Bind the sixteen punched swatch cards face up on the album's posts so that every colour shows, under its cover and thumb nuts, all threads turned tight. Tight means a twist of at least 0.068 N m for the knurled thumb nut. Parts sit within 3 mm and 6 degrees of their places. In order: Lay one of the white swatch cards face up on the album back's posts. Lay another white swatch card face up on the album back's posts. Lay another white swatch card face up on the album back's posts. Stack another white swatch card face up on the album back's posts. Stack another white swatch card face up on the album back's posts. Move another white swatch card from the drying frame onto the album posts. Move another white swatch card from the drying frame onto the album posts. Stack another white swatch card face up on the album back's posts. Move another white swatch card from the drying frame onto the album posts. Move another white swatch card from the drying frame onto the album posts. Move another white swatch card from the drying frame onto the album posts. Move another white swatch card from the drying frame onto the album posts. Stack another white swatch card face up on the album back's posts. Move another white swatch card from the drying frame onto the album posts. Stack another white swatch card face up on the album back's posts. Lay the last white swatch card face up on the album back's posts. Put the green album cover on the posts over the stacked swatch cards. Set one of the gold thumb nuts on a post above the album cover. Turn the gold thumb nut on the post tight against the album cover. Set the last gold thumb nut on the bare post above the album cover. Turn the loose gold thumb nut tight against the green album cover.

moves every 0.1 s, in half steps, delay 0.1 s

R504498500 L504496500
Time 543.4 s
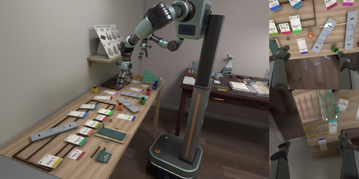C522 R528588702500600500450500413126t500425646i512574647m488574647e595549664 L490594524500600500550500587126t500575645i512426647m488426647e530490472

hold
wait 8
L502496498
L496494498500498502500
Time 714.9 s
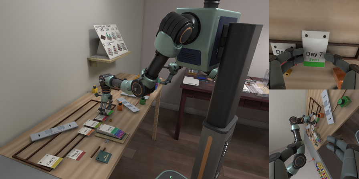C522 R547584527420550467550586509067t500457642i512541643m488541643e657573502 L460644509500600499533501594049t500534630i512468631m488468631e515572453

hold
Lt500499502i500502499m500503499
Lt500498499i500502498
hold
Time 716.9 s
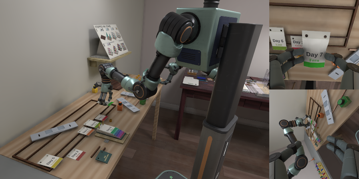C522 R547584527420550467550586509067t500457642i512541643m488541643e657572502 L462625502500600500534500594049t500534632i512468631m488468631e520576445

L527496401500502498500
L525496401
L525496401
L527496401
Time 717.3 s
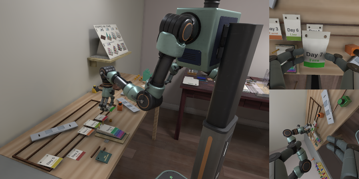C522 R547584527420550467550586509067t500457642i512541643m488541643e657573502 L468624479500600500535500594049t500534632i512468631m488468631e523579424

L528496398500502500500
L527498401
L524506409
L521518426500500498500
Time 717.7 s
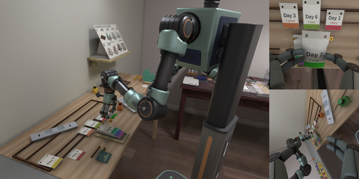C522 R547584527420550467550586509067t500457642i512541643m488541643e657573502 L472624461500600500536500593049t500534632i512468631m488468631e522574398

L514528449
L508530474
L503520491
L502508498
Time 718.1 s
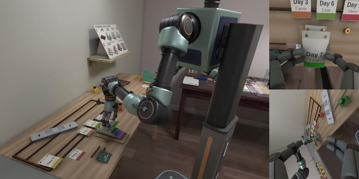C522 R547584527420550467550586509067t500457642i512541643m488541643e657573502 L475630452501600500536500593049t500534632i512468631m488468631e523571389

hold
hold
hold
Lm500502498
hold
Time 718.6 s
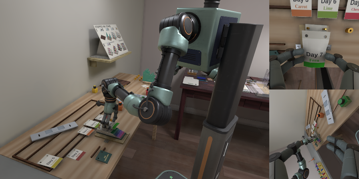C522 R547584527420550467550586509067t500457642i512541643m488541643e657573502 L475630452501600500536500593049t500534632i512468631m488469631e523571389

hold
hold
hold
L487500506497500496500
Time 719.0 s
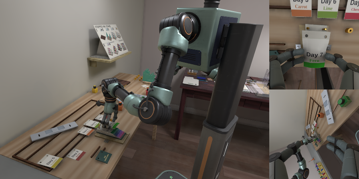C522 R547584527420550467550586509067t500457642i512541643m488541643e657573502 L475630452501600500536500593049t500534632i512469630m488468630e523571389

L475502510497500494500
L479506509
L494508503
L500506500500500498500
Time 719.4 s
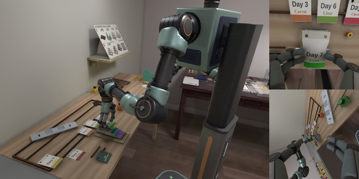C522 R546584527420550467550586509067t500457642i512541643m488541643e657573502 L471632453504600498536500593049t500534632i512469630m488468630e520572394

hold
L502498502498500498500
L502498502498500498500
L502498500
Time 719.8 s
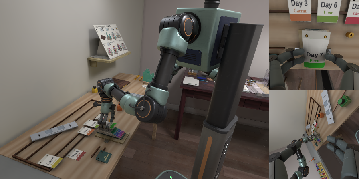C522 R547584527420550467550586509067t500457642i512541643m488541643e657573502 L471632453505600497536501593048t500534632i512469630m488469630e520573395

hold
L501500496
hold
hold
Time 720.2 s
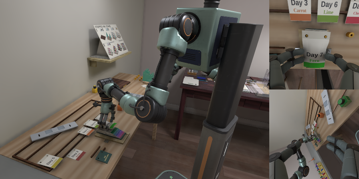C522 R547584527420550467550586509067t500457642i512541643m488541643e657573502 L471632453505600497536501593048t500534632i512469630m488469630e520572395

L500502502500500498500
hold
hold
hold
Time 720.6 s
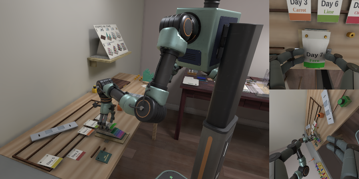C522 R547584527420550467550586509067t500457642i512541643m488541643e657573502 L471633453506600497536500593048t500534632i512469630m488469630e520573395

hold
hold
L504504497503500506500
L504508497506500511500
L502510498
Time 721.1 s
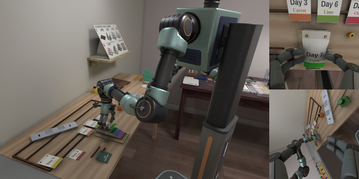C522 R547584527420550467550586509067t500457642i512541643m488541643e657573502 L471634453503600499536500593048t500534632i512469630m488469630e522572394

L500510500
L502512500
L504512497
L504512497
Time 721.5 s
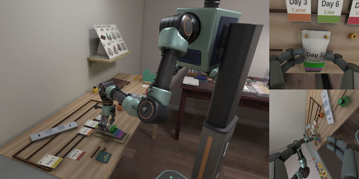C522 R547584527420550467550586509067t500457642i512541643m488541643e657573502 L471636453502600500536500593048t500534632i512469630m488469630e523573394

L502510498i500501500m500502500
L502502500t500499500m500501500
L502494500500500502500t500501501i500499500m500499501
L502490500t500503503i500497502m500498503
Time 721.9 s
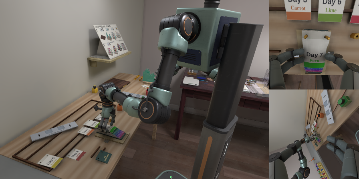C522 R547584527420550467550586509067t500457642i512541643m488541643e657573502 L471637453501600500536500593049t500535633i512468631m488468630e523573394

L502486502500502502500t500503505i500496505m500496506
L502484502t500505507i500493510m500494509
L502486502t500505507i500493510m500494509
Li500495507m500495507
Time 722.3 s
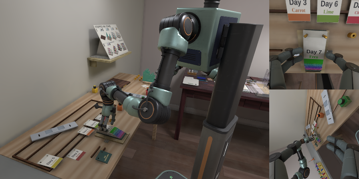C522 R547584527420550467550586509067t500457642i512541643m488541643e657573502 L471635453500600500537500593063t500541640i512461640m488461639e523572393

hold
L500496500
hold
Lt500499499
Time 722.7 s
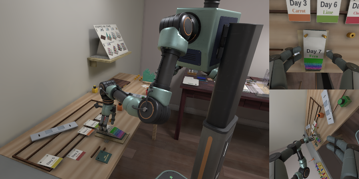C522 R547584527420550467550586509067t500457642i512541643m488541643e657573502 L471634453500600500537500593067t500542643i512458643m488459643e523572393

Lt500500499
L500494500t500498497i500505494m500504494
L495472505t500496495i500503497m500503497
L484448513500498502500t500492499i500505500m500505500
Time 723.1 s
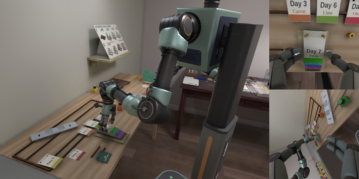C522 R547584527420550467550586509067t500457642i512541643m488541643e657573502 L470631454500600500537500593059t500539639i512462639m488462640e522572393

L459444533t500500499i500501497m500502497
L435456551500498500500t500498498i500501499m500501499
L419480564t500492499i500507498m500507498
L415500566498498500500t500502499i500500498m500499498
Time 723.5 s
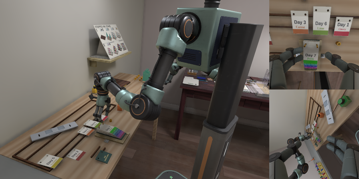C522 R547584527420550467550586509067t500457642i512541643m488541643e657573502 L459624462500600500536500593052t500535637i512465638m488465639e512573405

L426528558t500501500i500501499m500500499
L448548543500498502500t500495498i500504498m500504498
L471554523t500501499i500499500m500499500
L489546508t500503498i500497499m500498499
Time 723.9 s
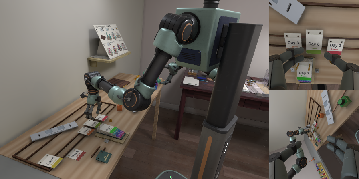C522 R546584527420550467550586509067t500457642i512541643m488541643e657573502 L447632472500600499534500594047t500532636i512468637m488468637e507574421

L500526498
L502508500
Li500499500m500499500
Lt500501500m500499500
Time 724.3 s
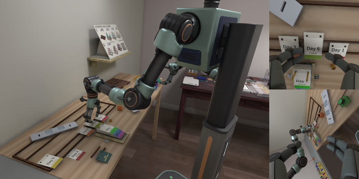C522 R547584527420550467550586509067t500457642i512541643m488541643e657573502 L446636472500600500534501594055t500537635i512464636m488464636e508574422

hold
L502498498
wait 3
L504508497
L507518493500498498500
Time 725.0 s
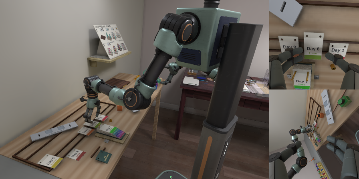C522 R547584527420550467550586509067t500457642i512541643m488541643e657573502 L446636472499600500534501594056t500537635i512464636m488464636e508574422

L509522491
L507520491
L505520495
L504520497
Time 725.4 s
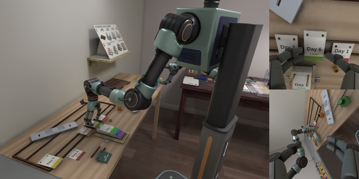C522 R547584527420550467550586509067t500457642i512541643m488541643e657573502 L447640471500600499533500594056t500537635i512464636m488464636e509575421

L502516500
L500510500
hold
Lt500498499i500504495m500505495
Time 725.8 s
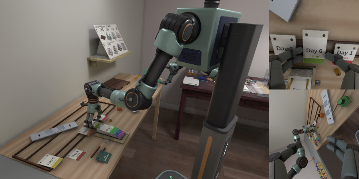C522 R547584527420550467550586509067t500457642i512541643m488541643e657573502 L448643471500600500534500594056t500537634i512464636m488463636e509575422

Lt500495495i500505494m500506495
Lm500505496
Li500502498
Lt500500503i500501500m500501500
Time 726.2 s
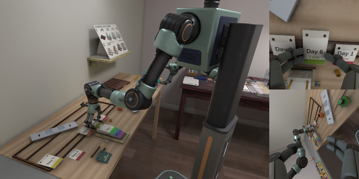C522 R547584527420550467550586509067t500457642i512541643m488541643e657573502 L448644471501600500533500594049t500534630i512468631m488468631e509575422

Lt500501504
Lt500499502i500502500m500502499
Lt500499500
hold
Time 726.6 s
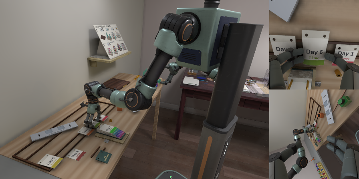C522 R547584527420550467550586509067t500457642i512541643m488541643e657573502 L448643471500600500533500594049t500534633i512468631m488468631e509575422

L502498500
L502492500
L502480500
L502466498
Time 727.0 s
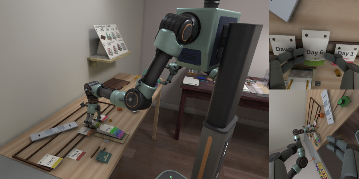C522 R547584527420550467550586509067t500457642i512541643m488541643e657573502 L448643471500600500533500594049t500535632i512469631m488468631e509575422

L502450498
L502438500t500498499
L502430500
L502436498
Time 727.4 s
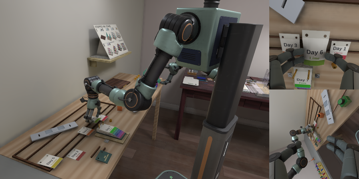C522 R547584527420550467550586509067t500457642i512541643m488541643e657573502 L448632471500600500534500594049t500535632i512469631m488468631e507574419

L502458500
hold
hold
hold
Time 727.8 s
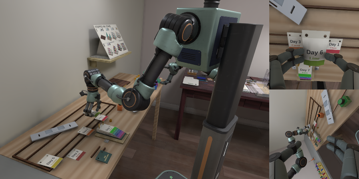C522 R547584527420550467550586509067t500457642i512541643m488541643e657573502 L448625471500600499533500594049t500535632i512469631m488468631e506573418

hold
L527494479
L555492461502502500500
L580492443
L591494435502502500500
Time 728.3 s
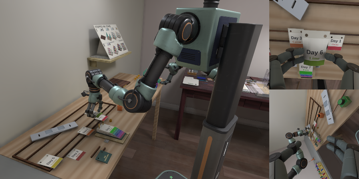C522 R546584527420550467550586509067t500457642i512541643m488541643e657572502 L455625466500600500534500594049t500535632i512469631m488468631e512574407

L591500435502502500500
L580508443502502500500
L559522460
L533532479
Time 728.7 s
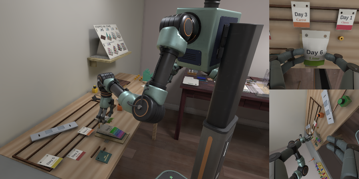C522 R547584527420550467550586509067t500457642i512541643m488541643e657573502 L473626453500600501535499593049t500535632i512469631m488468631e521569388

L513524492
hold
L502500500
hold
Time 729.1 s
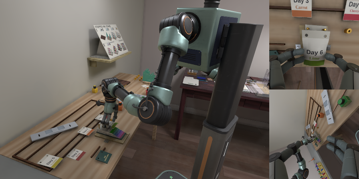C522 R547584527420550467550586509067t500457642i512541643m488541643e657573502 L475630452500600501535499594049t500535632i512469631m488468631e523570388

hold
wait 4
L500498502
hold
hold
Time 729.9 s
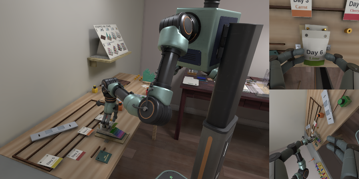C522 R547584527420550467550586509067t500457642i512541643m488541643e657573502 L475630452500600501535499594049t500535632i512469631m488468631e523570388

hold
L489500506499502496500
L477504510497502492500
L481508509
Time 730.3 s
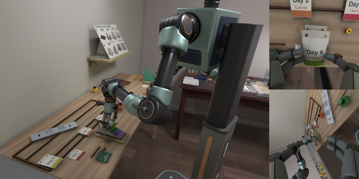C522 R547584527420550467550586509067t500457642i512541643m488541643e657573502 L473630453502600501536498593049t500535632i512469631m488468631e521571391

L492510503
L500506500500500500500
L500500500500500498500
L502498500
